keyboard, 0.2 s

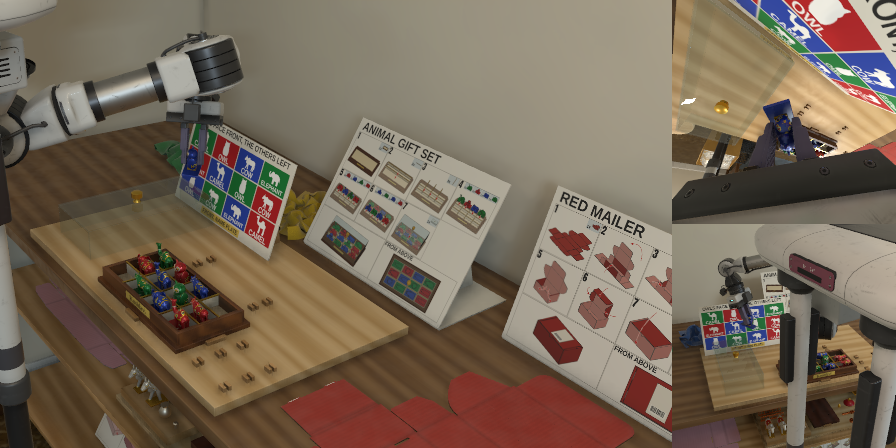R -260 723 1732, -2 94 -35, 100 0 -6, 23. Base. Camera 913, 2 44 90, 100 -5 0

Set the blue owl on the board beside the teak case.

> d2 f32 s33 k3 q18 l1 x23
